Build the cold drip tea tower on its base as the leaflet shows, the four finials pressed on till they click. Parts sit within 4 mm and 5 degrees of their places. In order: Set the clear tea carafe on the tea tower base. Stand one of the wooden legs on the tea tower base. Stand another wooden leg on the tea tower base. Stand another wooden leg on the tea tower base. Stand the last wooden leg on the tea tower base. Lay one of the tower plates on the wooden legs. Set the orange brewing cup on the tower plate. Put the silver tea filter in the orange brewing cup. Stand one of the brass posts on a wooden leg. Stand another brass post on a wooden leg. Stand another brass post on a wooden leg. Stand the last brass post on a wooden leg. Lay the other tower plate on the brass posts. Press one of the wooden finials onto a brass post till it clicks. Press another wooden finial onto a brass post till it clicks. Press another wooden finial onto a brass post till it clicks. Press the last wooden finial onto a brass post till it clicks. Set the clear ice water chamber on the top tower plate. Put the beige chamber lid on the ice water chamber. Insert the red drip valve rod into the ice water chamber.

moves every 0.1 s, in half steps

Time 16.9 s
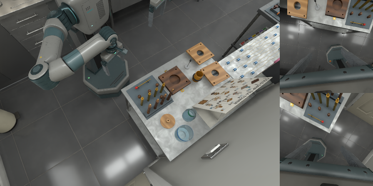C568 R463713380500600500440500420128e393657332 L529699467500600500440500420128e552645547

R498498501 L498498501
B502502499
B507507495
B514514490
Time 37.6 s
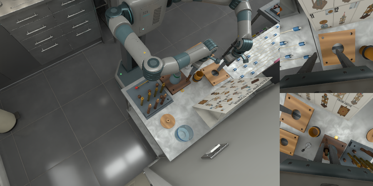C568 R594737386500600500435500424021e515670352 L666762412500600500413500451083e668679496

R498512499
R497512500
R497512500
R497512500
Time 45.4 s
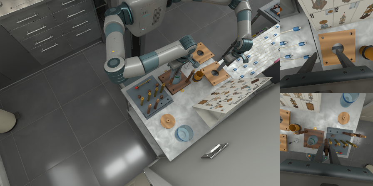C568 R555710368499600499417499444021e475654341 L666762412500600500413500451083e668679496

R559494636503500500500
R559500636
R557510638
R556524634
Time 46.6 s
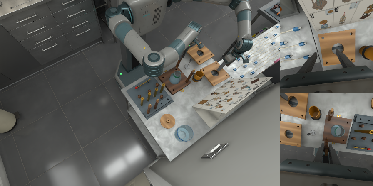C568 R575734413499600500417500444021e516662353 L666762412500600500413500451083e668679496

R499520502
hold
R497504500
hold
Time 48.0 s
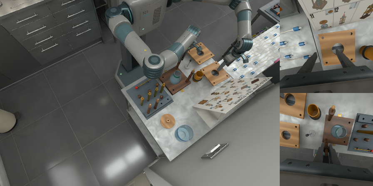C568 R575739413499600501417500444021e516666352 L666762412500600500413500451083e668679496

R497514500
R497514500
R497514500
R499512502
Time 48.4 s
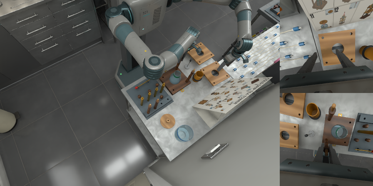C568 R575742413499600500417500444021e516667352 L666762412500600500413500451083e668679496

R497512503
R497510503
hold
R497502500
hold
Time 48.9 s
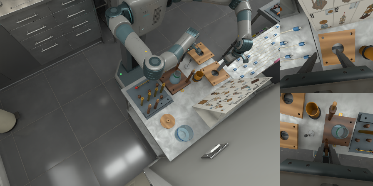C568 R575743413499600500417500444021e517668352 L666762412500600500413500451083e668679496

hold
R497500500500500500517
hold
R497500500
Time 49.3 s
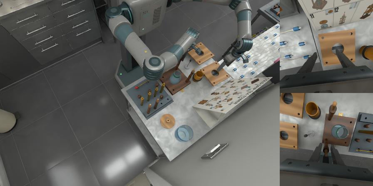C568 R575744413499600500417500444038e516669352 L666762412500600500413500451083e668679496

hold
hold
hold
R497482500
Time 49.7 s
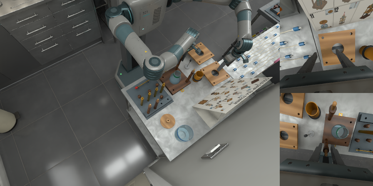C568 R575744413499600500417500444038e516669352 L666762412500600500413500451083e668679496

R497462500e497468503
R497424500e496448505
R497394500e492432506
R491376489e479424503
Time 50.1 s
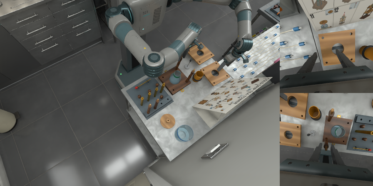C568 R575732413499600500417500444038e516662353 L666761412500600500413500451083e668679496

R481378473e464432495
R462402440e433448479
R445432412500500500508e408476462
R432464387e388500452
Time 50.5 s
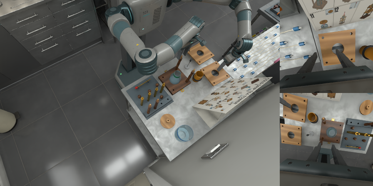C568 R570717403500600500417500444046e506652350 L666762412500600500413500451083e668679496

R427482377e379510453
R425490376
R425492376
R425494376
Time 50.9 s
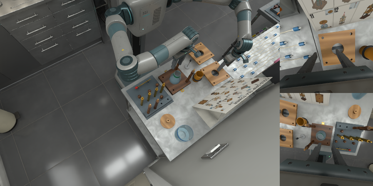C568 R558715383500600501417500444046e486654343 L666762412500600500413500451083e668679496

R425494373
R423496372
R423494372e393518489
R424494375e399514494
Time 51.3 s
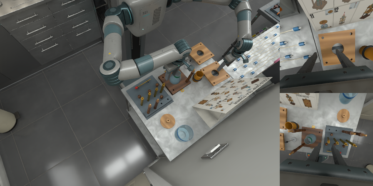C568 R547714362500600501417500444046e468658339 L666762412500600500413500451083e668679496

R424494375
R425496376497500500500
R427500377
R435512390
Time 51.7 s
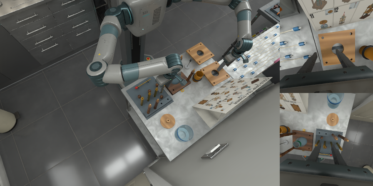C568 R535714341500600501417500444046e453660339 L665762412500600500413500451083e668679496

R446526407
R462534440
R478532467
R489524488
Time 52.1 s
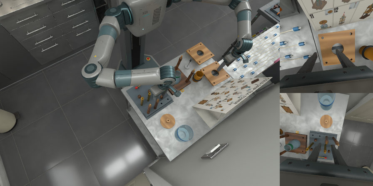C568 R529719331500600500417500444046e446664339 L665762412500600500413500451083e668679496

R497516497
hold
hold
hold
hold
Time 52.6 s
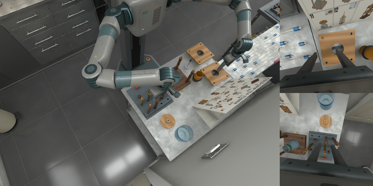C568 R529721331500600500417500444046e446665339 L665762412500600500413500451083e668679496

R499512502
R500528500500500497500e498512499
R500560500e497528497
R500584500e497538497
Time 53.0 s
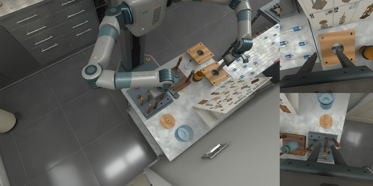C568 R530725331500600500417500444046e445667339 L665761412500600500413500451083e668679496

R499596502
R499592502
R499570502
R499548502
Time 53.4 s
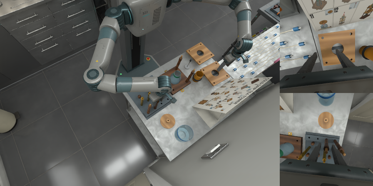C568 R530741331500600500417500444046e445674339 L665762412500600500413500451083e668679496

R497526503
R497512503
hold
hold
hold
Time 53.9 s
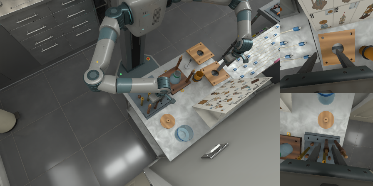C568 R530743331501600500417501444046e444676339 L665761412500600500413500451083e668679496

R499498502500500500466
hold
hold
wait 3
R499480502
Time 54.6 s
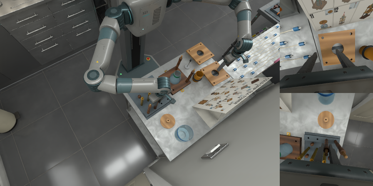C568 R530743331501600500417500444021e444676338 L665762412500600500413500451083e668679496

R500462503
R508436509
R520422523
R547428549
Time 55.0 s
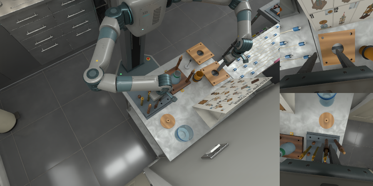C568 R531735332501600500417501444021e445672338 L665761412500600500413500451083e668679496

R573448575e580466493
R593472594
R600486604
R602492608
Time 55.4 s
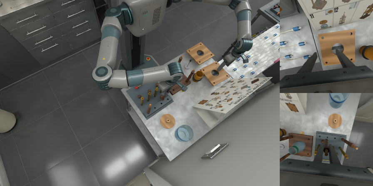C568 R544729345500600500417500444021e459667338 L666762412500600500413500451083e668679496

R602496608500500500500
R597504601
R590514592e613502514
R567526569e583512511
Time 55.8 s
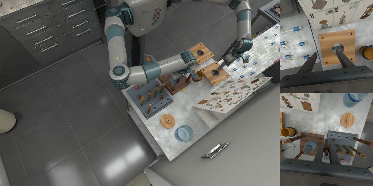C568 R558729360500600499417499444021e478667339 L666762412500600500413500451083e668679496

R543534548e556514509
R520532526e529520504
R506526511
R500516503
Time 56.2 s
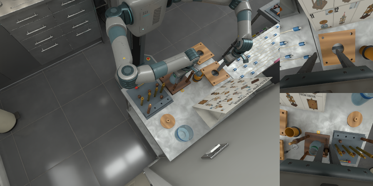C568 R566735367500600500417500444021e485669340 L666762412500600500413500451083e668679496

R499512502
hold
hold
hold
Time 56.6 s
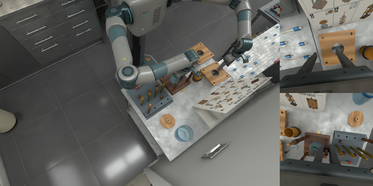C568 R566737367500600500417500444021e486670340 L666762412500600500413500451083e668679496

hold
R497500500
R498504499
R498508499
R498512499
R497512500
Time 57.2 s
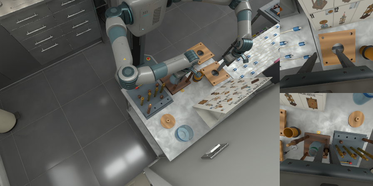C568 R566738367500600500417500444021e486671340 L666762412500600500413500451083e668679496

R497514500
R497512500
R497514500
R497512500
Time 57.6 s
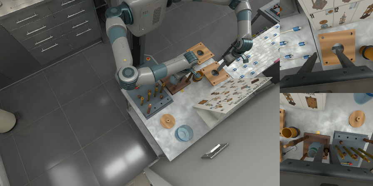C568 R566740367500600500417500444021e486672340 L666762412500600500413500451083e668679496

R497512500
R497512500
R497512500
R497510500
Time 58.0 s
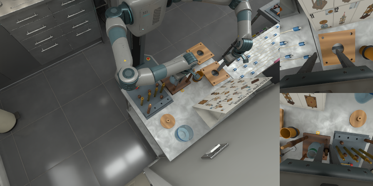C568 R566743367500600500417500444021e486674340 L666762412500600500413500451083e668679496

hold
hold
hold
R499500502500500500517
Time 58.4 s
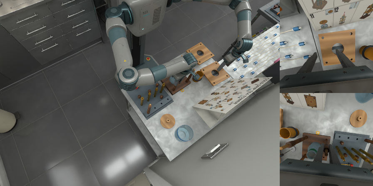C568 R566743367500600500417500444021e486674340 L666762412500600500413500451083e668679496

hold
hold
hold
R496498502
hold
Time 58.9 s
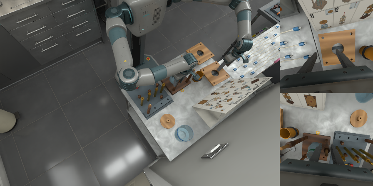C568 R567744367500600500417500444038e486674340 L666762412500600500413500451083e668679496

hold
hold
R497484500
R497464500
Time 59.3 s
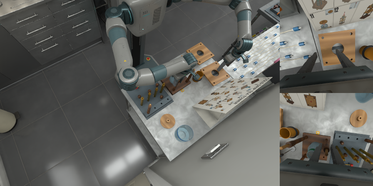C568 R566743367500600500417500444038e486674340 L666762412500600500413500451083e668679496

R497428500
R496400499
R490380494
R478378483
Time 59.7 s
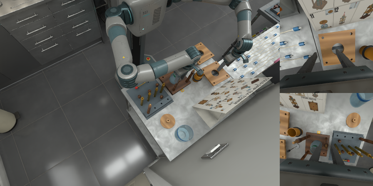C568 R566727367500600500417500444038e485667340 L666762412500600500413500451083e668679496

R452400461e449446498
R425428437500500500508e419464493
R404458419e393486489
R393478409e389500490
